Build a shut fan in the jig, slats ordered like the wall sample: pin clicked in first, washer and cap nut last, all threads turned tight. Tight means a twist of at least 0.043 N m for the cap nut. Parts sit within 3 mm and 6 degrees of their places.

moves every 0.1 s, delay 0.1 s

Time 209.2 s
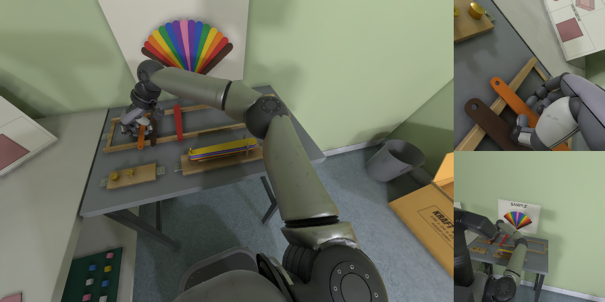C552 R432591338500600500403500477007t515524591i515551592m506537559r492534552e523553316

R536464486500528500500m500500497r500500498e553468494
R547468481500536500500e564463487
R551474479500540500500m500500497r500500498e564461479
R552480479500541500500e559463473
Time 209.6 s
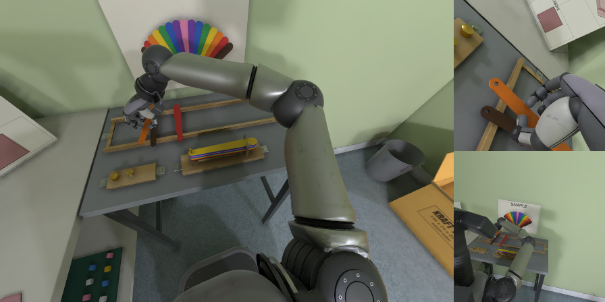C552 R443581335500600500400500504007t514524591i515551592m506537556r492534550e536545314

R552484479500542500500e552467470
R553488479500542500500m500501498r500501499
R553490479499542500500
R552492479499542500500
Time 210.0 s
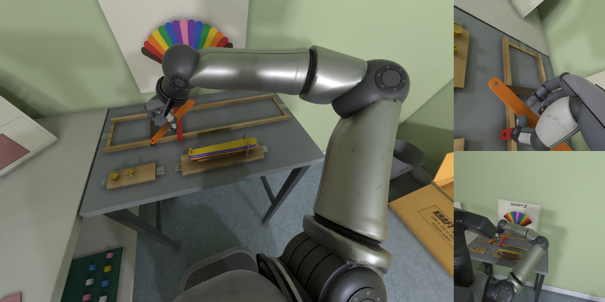C552 R461575328500600501414500551007t514524591i515551592m506537554r492534549e555533305

R552493480500542500500r500501499e531486470
R549496481500540500500
R544498483500536500500
R534500486499528499500
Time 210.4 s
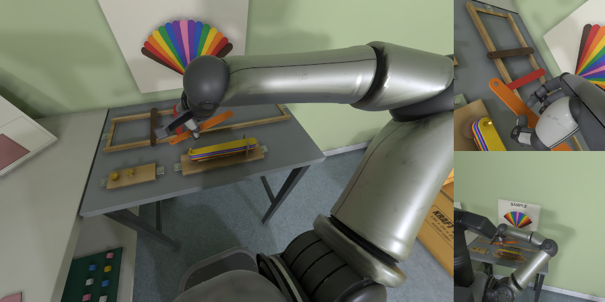C552 R479573322499600501449499586008t514524591i515551592m506538552r492535548e567527294

R523502490499520499500e508500493
R512502495499511499500e504503499
R505501498500505499500e501503502
hold
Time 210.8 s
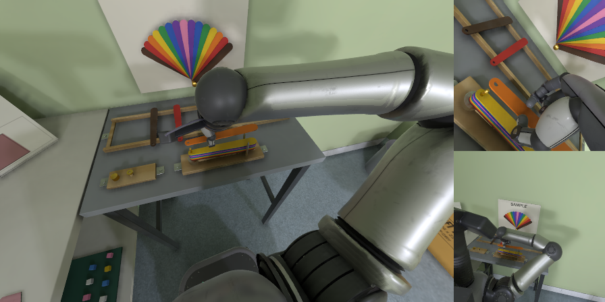C552 R489573318499600500474500597008t514524591i515551592m506538552r492535547e572527290

hold
hold
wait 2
R498500499
hold
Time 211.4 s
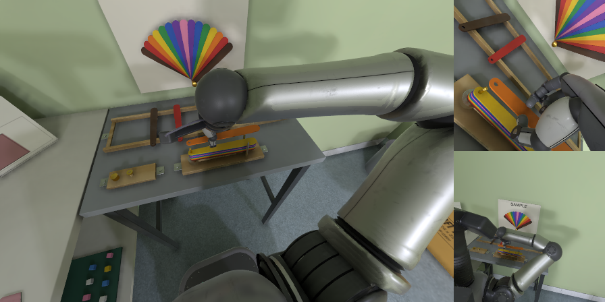C552 R490573318500600500475500597008t514524591i515551592m506538552r492535547e572527291

R498500500
R498500500
hold
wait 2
R499506499499501502500
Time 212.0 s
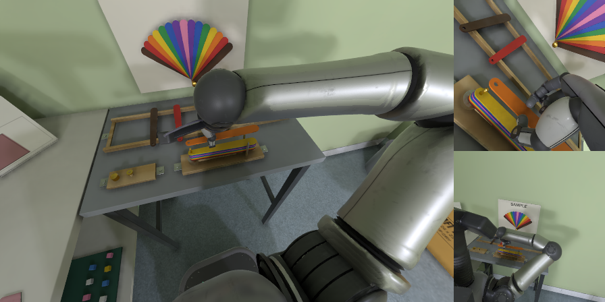C552 R489573318500600500475500597008t514524591i515551592m506538552r492535547e571527291

R499512498499502504500
R499514498
R499512499
R499509499
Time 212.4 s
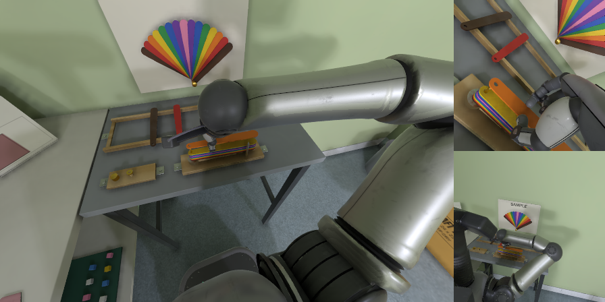C552 R489577318496600499477500597008t514524591i515551592m506538552r492535547e572528291

R499508499
R499505499
hold
Rt500503499i500497499r499501499
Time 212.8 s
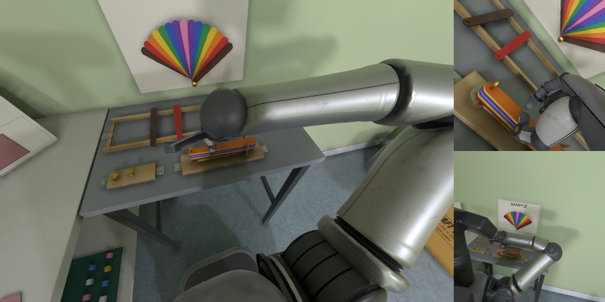C552 R489579317496600499477500597002t515528589i516546590m506538552r492535547e572529292

R499500500t500500501i500500502m500499510r500498508
Rt500502502i500498503
Rt500503502i500498502r500499507
Rt500500501i500501500m499500502
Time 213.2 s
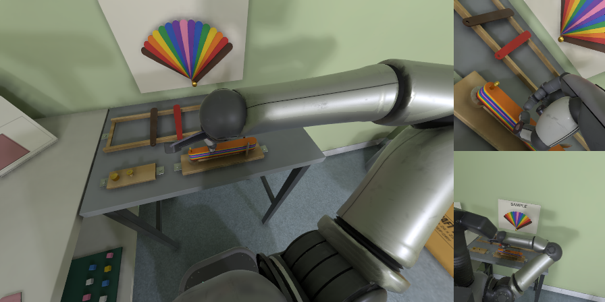C552 R489580318496600499477500597000t515530590i516545592m506536561r492533554e572529292

R496496503500495500500t499490500i498514500
R491492508500487500500i498514500
R484492515501475499500t500492500
R477495522501464499500t500497500
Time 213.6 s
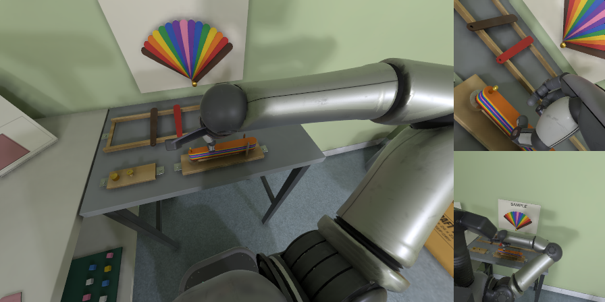C552 R486578320497600499464500593013t514522591i514557592m505536562r492534556e572530293

R472499528501456499500m500500501
R470502530501453500500e491522524
R470504531501452500500e485524528
R470506531501452500500e479525530
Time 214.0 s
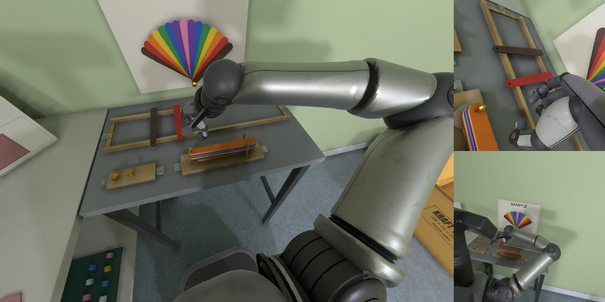C552 R477578330499600498422500562014t514521591i514558592m505536563r492534556e569536300

R470508531502452500500e471525531
R470510530502452500500e463526531
R472511528502454500500e458526529
R474512526501457501500e454525525
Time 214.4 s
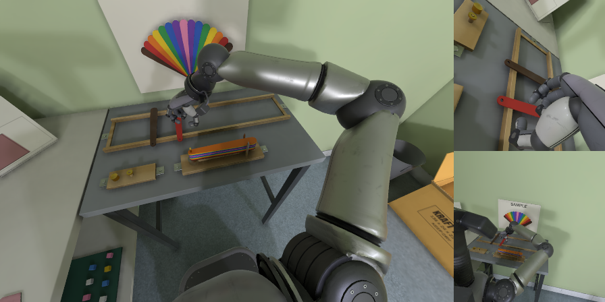C552 R468581339500600499401501517014t514521591i514558592m505536563r492534556e561543308

R479512520501466501500e459521519
R484512514501475501500
R491509508502486500500
hold
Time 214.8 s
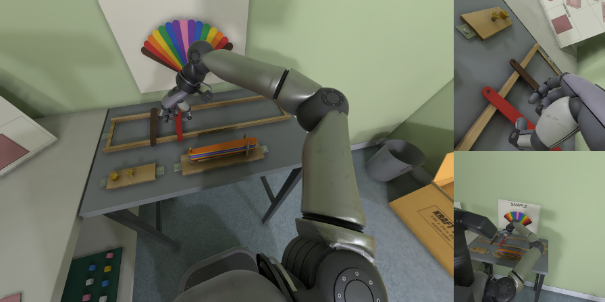C552 R461585346500600499403500477014t514521591i514558592m505536563r492534556e545551316

R499501501501498500500
hold
hold
R499506498
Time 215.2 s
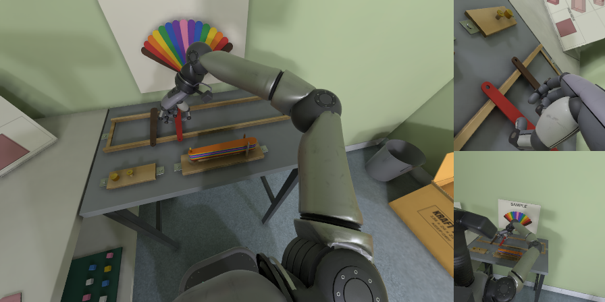C552 R461586347500600500403500475014t514521591i514558592m505536563r492534556e545552316

R499513497
R499517497
R499515498
R499510499
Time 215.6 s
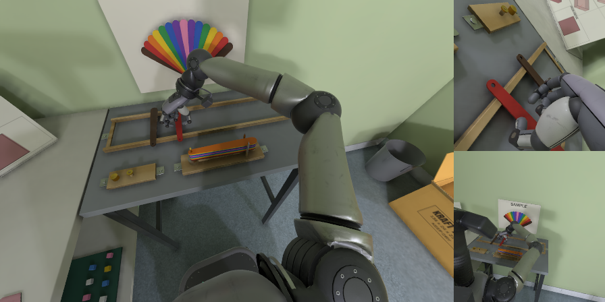C552 R460591346500600500403500475014t514521591i514558592m505536563r492534556e545553317

R500506499t501504500i501495500
R500503499t501505500
R500502499i501495500
Ri500495500
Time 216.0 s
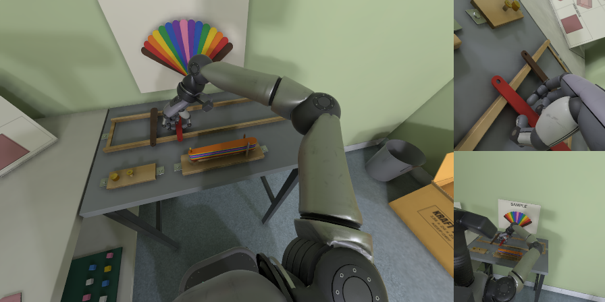C552 R460593346500600500403500475008t515525591i515554592m505536563r492534556e546554317

Ri500495500
Rt499498499i500498499m500500499
Rt500501498i501497497m500500498r500500498
Rm500500497
Rt501505499i501496499r500500497
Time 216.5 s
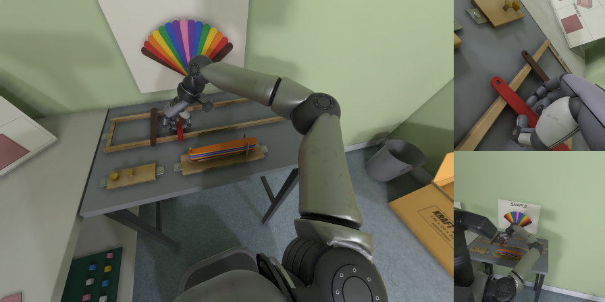C552 R461593346500600500403500475008t514524590i515551591m505536562r492534555e546554317

Rt500504499m500500497
Rt500503499r500500498
R500499498m500500497r500500498
hold
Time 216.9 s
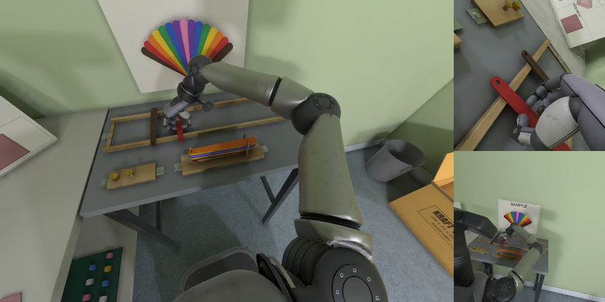C552 R461593346500600500403500475007t515525590i515552592m505536558r492534552e546554317

hold
Ri500496498m500501499r500501498
hold
hold
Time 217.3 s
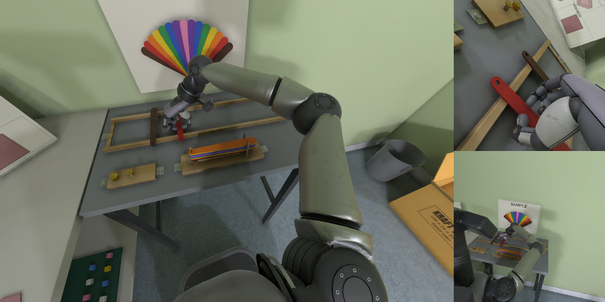C552 R461593346500600500403500475007t515525590i515552592m505537556r492535550e546554317

R502487497500504500500
R505474493500510500500
R514463485501522500500e528478487
R522462476500534499500t501504498i501495498m500500499r500501499
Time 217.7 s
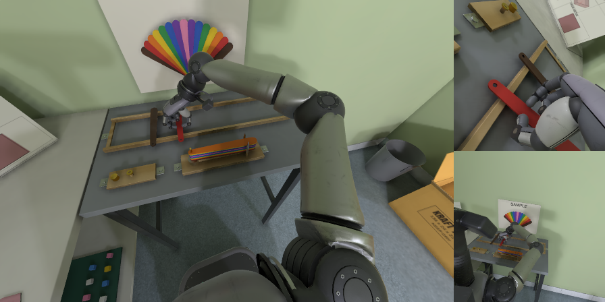C552 R462588345500600500402500482007t515525590i515551592m505537556r492535549e550550315

R528467471500544500500
R529473468500548500500t500504498m501500498r500501499
R529480468500549500500e537470465
R529485468500549500500e530473466
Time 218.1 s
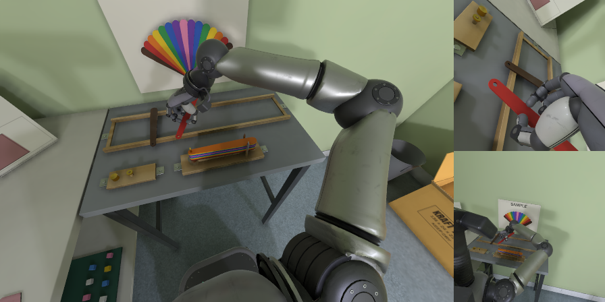C552 R470578337500600500403500525007t515525590i515551592m505537554r492536548e562541307

R530488468500550501500e522476468
R530491468500550501500e515476470
R528494470500547500500e508478474
R525496474500542500500e502479479
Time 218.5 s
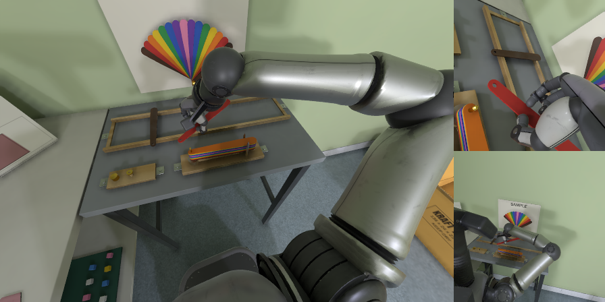C552 R481573326500600500433500574007t515525590i515551592m506537553r492536548e571532296

R519499480500533500500e499484485
R513501486500523500500e498492493
R507502492500513500500e498498499
hold
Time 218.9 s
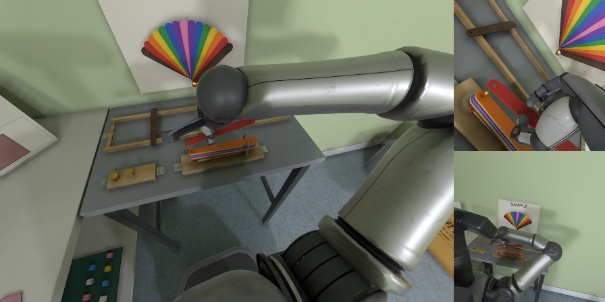C552 R488573319500600501470499595007t515525590i515551592m506537553r492536548e572527290

hold
hold
hold
R499500500498501504500
R499501501497502509500
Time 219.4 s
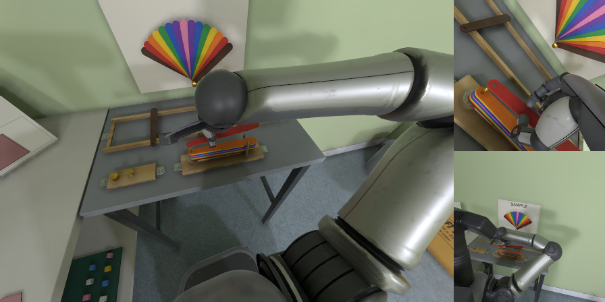C552 R489573318500600501475499597007t515525590i515551592m506537553r492536548e572527290

R499502501497502511500
R499502501498502510500
R499501500499501507500
hold
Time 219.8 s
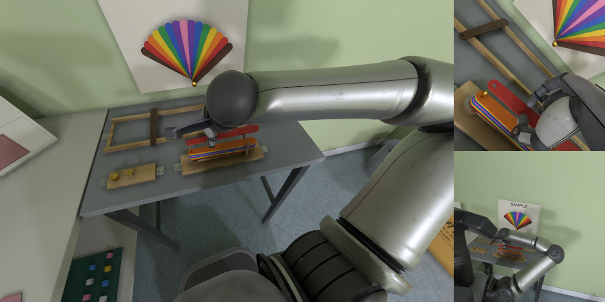C552 R489574318489599498477500597007t515525590i515551592m506537553r492536548e575530290

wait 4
R499500500
hold
hold
R499505499
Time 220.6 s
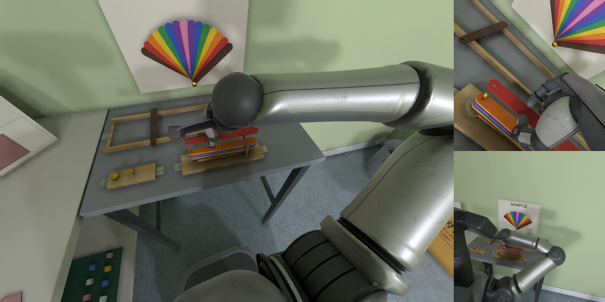C552 R489574318486599497477499597007t515525590i515551592m506537553r492536548e576531290

R499511497
R500513497
R500511498
R500509499
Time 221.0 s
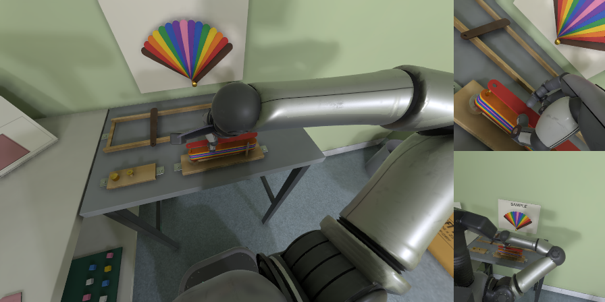C552 R489578318486599497477499597007t515525590i515551592m506537553r492536548e577532291

R499508499
hold
R499502500
hold
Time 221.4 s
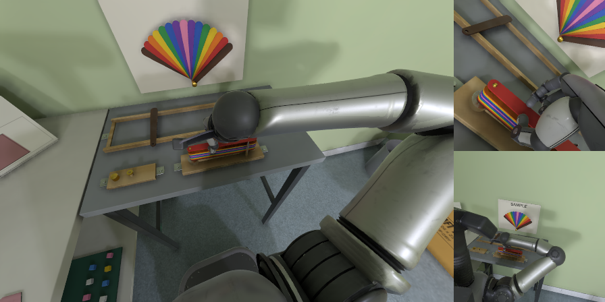C552 R489580318486599497477499597007t515525590i515551592m506537553r492536548e576532291

hold
R499503500
R499505499
R499507499t501505498i501495498m500501499r500500499
R500506499t501504499i501496499
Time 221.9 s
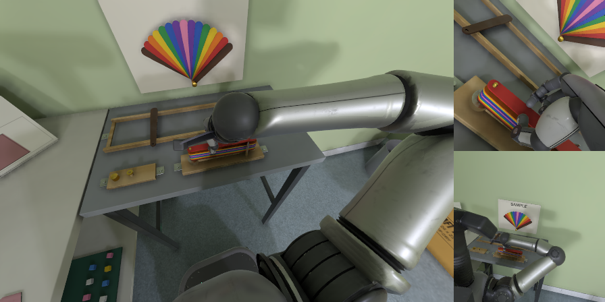C552 R489581318486599497477499597007t515525590i515551592m506537553r492536548e576532292

Rt500501500i500499500m500499500
R499500500t499494501i499508501m500499503r500499502
R499499500t499491502i499510501m500499504r500499503
Rt499495500i499508500m500500505r500499504
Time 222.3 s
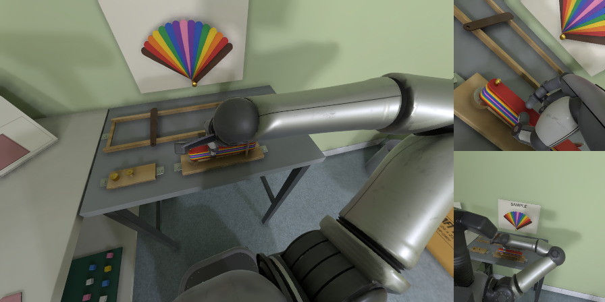C552 R489582318486599497477499597008t515524590i515552592m506537554r492536548e576533292

Rm499500505r500499504
Rm499500504r500499504
Rm500500503r500499504
R498498500m500500502
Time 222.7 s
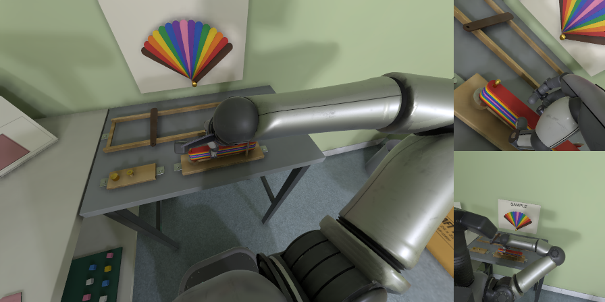C552 R489582318486599497477499597014t514521590i514558592m505537560r492534553e576533292

R495488502501496499500m500500502
R489477505501490498500
R476471511502478496500e487495507
R464472518503467493500e477495515
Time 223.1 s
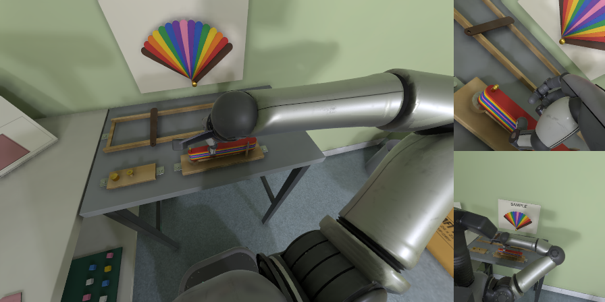C552 R487579318487599497473499596014t514521590i514558592m505537562r492534555e576532292

R458479521504462492500e471498520
R459486521504462493500
R468493516504470495500
R477496511503478497500
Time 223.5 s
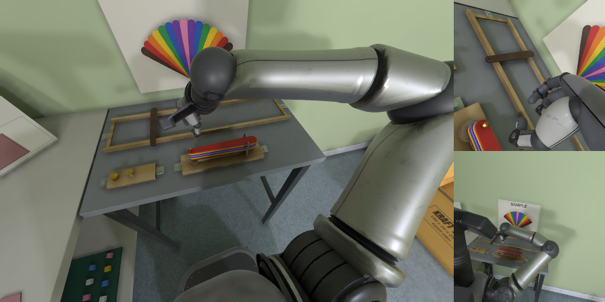C552 R475571325497600497437500578014t514521590i514558592m505537562r492534555e567530297

R487499506502488498500
R494499502
hold
hold
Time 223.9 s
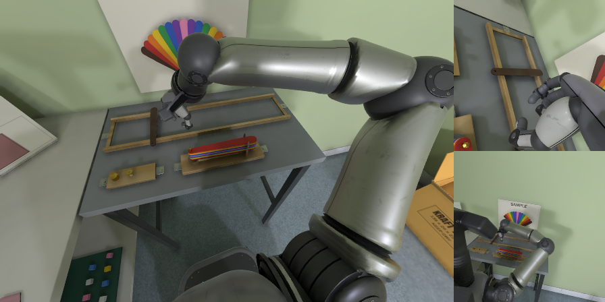C552 R470570328500600500423500564014t514521590i514558592m505537562r492534555e562530300

hold
Rt500499502i500501502
Rt501495507i500508508m500501509
Rt500484513i501519513m499511528
Rt501474511i503524510m499537539
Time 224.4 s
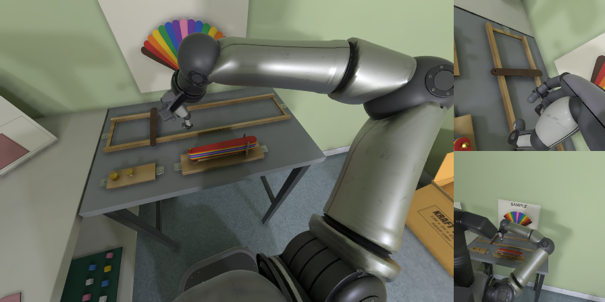C552 R470570328500600500423500564020t514517595i514564598m505537568r492534555e562530300

Rt500475505i505519504m500548531
Rt498484500i505509500m501540514
Ri503505499m501522502
hold
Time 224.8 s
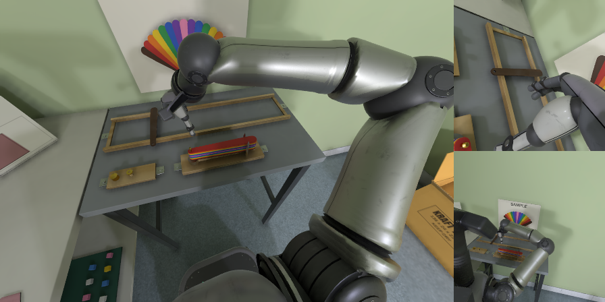C552 R470570328500600500423500564081t513490603i520587605m505587606r492534555e562530300

hold
hold
R492503503500492500500t500508501i500488501m500492500
R483507508500484500500t500512501i500485501m500488500
R470512515500472500500t500515501i500487501m500489500
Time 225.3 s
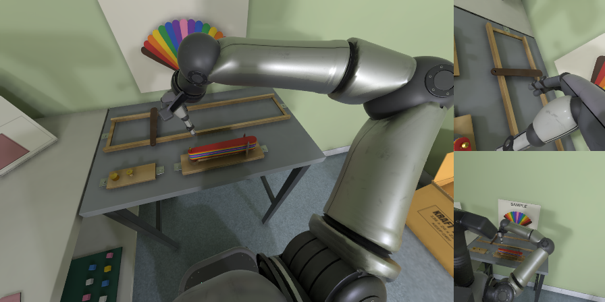C552 R469570328500600500422500563081t513491604i520586605m505588605r492534555e561531301

R461516521500464500500t500512500i500488500m500489500
R455519524500459500500t500513500i500488500m500488500e456532533
R454520524500458501500t500513500i500489500m500488500e449536531
R456520523500459501500t500512500i500495500m500488500e444537525
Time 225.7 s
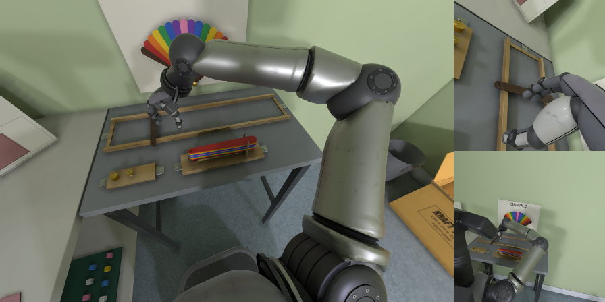C552 R458575334501600499404501529049t513508605i520567606m505572606r492534555e551538309

R461518520501463501500t500508500i500494500m500495500e442533517
R470515515501471501500t500503500m500494500
R479511510501480501500t500500499i500498500m500498500
R489506505501489501500t501505499i500497499m500495499r500500499
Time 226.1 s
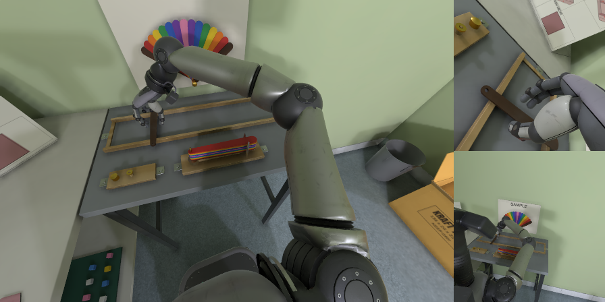C552 R443582342500600499402500482028t513519605i520559606m505561606r492534555e529551316

R495502502t500501500i500498500m500499500r500500501
Rt500505499i500497499m500497499r500500499
Rt500499500i500501500m501500500r500500501
hold
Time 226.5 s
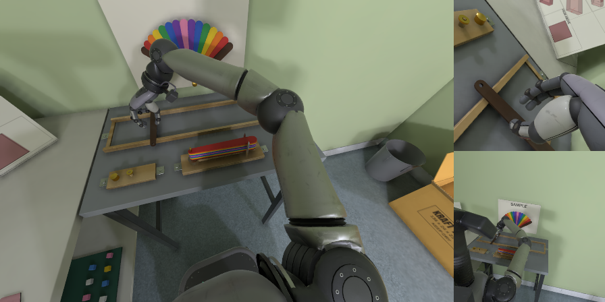C552 R441583343500600500403500475022t513523604i520556605m505558605r492534555e527552316

Rt500498501
hold
R500498499
hold
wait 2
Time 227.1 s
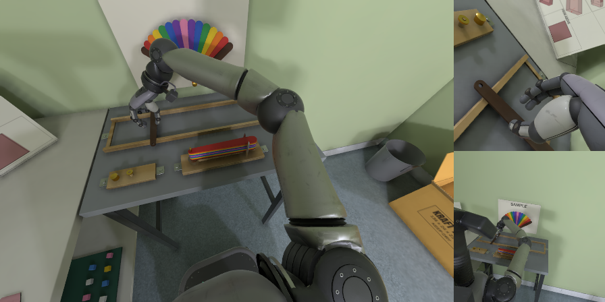C552 R441583343500600500403500476025t513521605i520558605m506558605r492534556e527551316

R499506498
R499513498
R499517498
R499515498
R500511499
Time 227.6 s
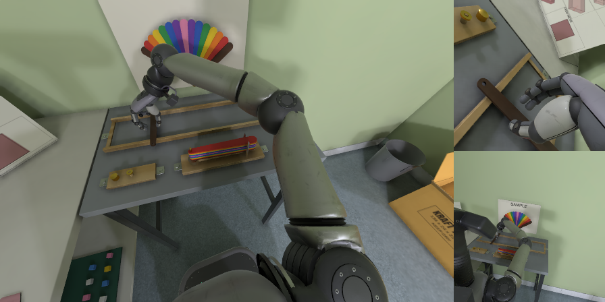C552 R441587343500600500403500476025t513521605i520558605m506558605r492534556e528553317

R500507499t500505500i500497500m499496500
Rt500506500i500496500m499495500
R500502499i500496500m500495500
Ri500496500m501500500
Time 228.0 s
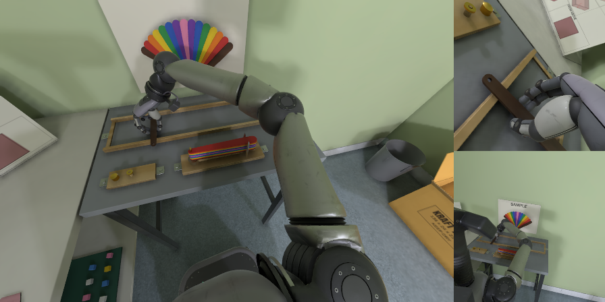C552 R441590343500600500403500476019t513524605i520556605m505555605r492534556e528554317

Rt500500499i500496500m500501500
Rt500505499i500499500m500497499r500500499
Rt501510497i499497498m499495498r500500498
Rt501515496i499495498m500493498r500500497
R500497499
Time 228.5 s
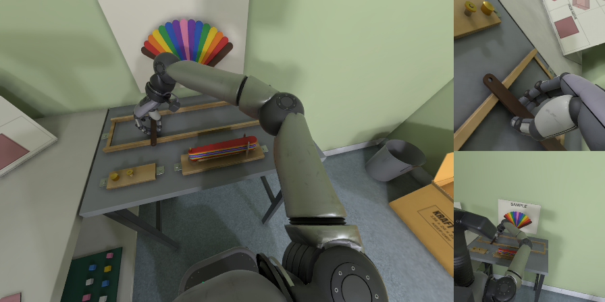C552 R441590343500600500403500476016t513526604i520554605m505554605r492534554e528554317

R503488497500503500500r500500498
R508476495500507499500t501512496m499493497r500500498
R520468489500518499500i499494498r500500498
R531465483500528500500e549470489
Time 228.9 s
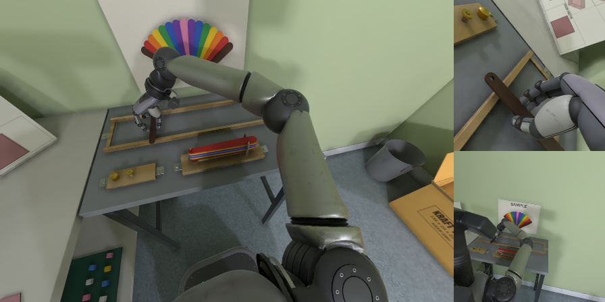C552 R443586342500600500402500481015t513527604i520554605m505554605r492534552e530552317

R541469479500537500500r500500498e560467483
R545474476500540500500e559467477
R545480476500541500500
R545484475500541500500r500501498
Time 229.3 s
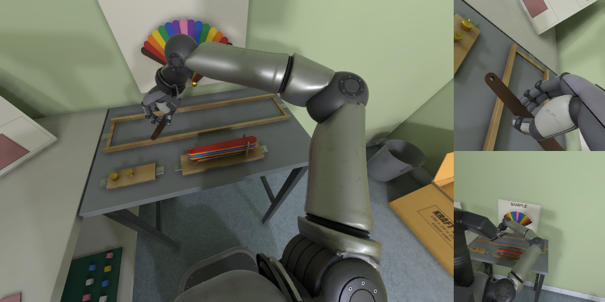C552 R458575335501600501404500529015t513526604i520554605m505554605r492534549e552538309

R545488475500542500500
R546490475500542500500e537480467
R546492476500543500500e532485469
R545494477499542500500r500501499
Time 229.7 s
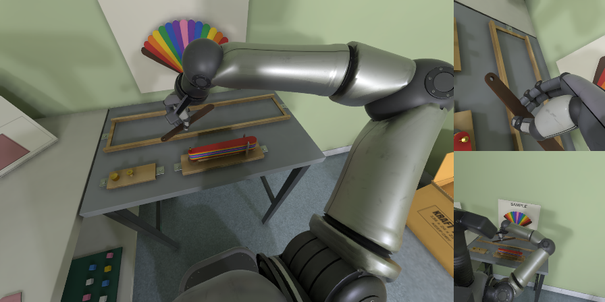C552 R473571328500600501425500566015t513526604i520554605m505554605r492535548e563531301

R542496478499540500500
R538498480500536500500
R530500484500528499500e512498488
R521501489500520499500e508504498
